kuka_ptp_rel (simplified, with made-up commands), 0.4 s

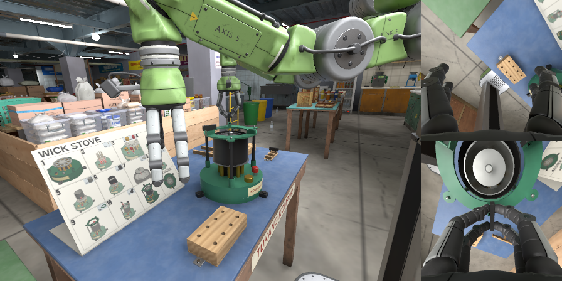R joints -19 7 50 60 107 163 98, 525 -41 1050, 0 0 -100, 89 46 0, 2, tips 19 -8 146, 18 10 146, -18 9 146, -18 -9 146. L joints 42 -20 86 46 120 148 -150, 385 472 1057, 0 0 -100, 68 -74 0, 126, tips 18 83 141, 18 -82 142, -18 -82 142, -18 83 142. Torso joints 831. Base. Camera 142 726 1186, 51 -82 -28, -85 -52 -4

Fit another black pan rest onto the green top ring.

R: PTP_REL {A1 0.18, A2 -0.50, A3 0.41, A4 -0.02, A5 0.17, A6 -0.21, A7 -0.99}
R: GRIP(0.0)
